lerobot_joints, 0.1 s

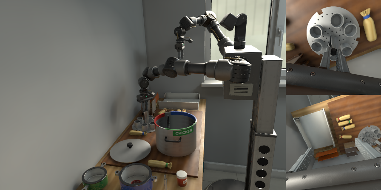R joints 151 31 -127 109 -74 47 158, 451 -273 474, 0 0 -100, 0 100 0, 110. L joints 95 -13 -138 36 -60 41 110, 669 61 149, 0 0 -100, 62 78 0, 15. Torso joints 847. Base. Camera 174 1349 709, 35 -89 -31, -94 -34 -9
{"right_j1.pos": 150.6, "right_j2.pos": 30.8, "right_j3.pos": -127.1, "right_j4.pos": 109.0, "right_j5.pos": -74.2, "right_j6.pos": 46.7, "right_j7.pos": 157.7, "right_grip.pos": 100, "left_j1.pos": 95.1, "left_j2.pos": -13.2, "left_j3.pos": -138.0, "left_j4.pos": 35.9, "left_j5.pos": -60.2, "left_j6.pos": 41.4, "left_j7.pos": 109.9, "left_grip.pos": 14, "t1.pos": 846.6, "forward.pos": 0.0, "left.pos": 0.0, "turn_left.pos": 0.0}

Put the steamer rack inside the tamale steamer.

{"right_j1.pos": 149.8, "right_j2.pos": 30.7, "right_j3.pos": -127.2, "right_j4.pos": 108.9, "right_j5.pos": -73.7, "right_j6.pos": 46.0, "right_j7.pos": 156.5, "right_grip.pos": 64, "left_j1.pos": 95.3, "left_j2.pos": -13.3, "left_j3.pos": -138.2, "left_j4.pos": 35.7, "left_j5.pos": -60.3, "left_j6.pos": 41.7, "left_j7.pos": 109.9, "left_grip.pos": 0, "t1.pos": 846.6, "forward.pos": -0.1, "left.pos": 0.0, "turn_left.pos": 0.0}
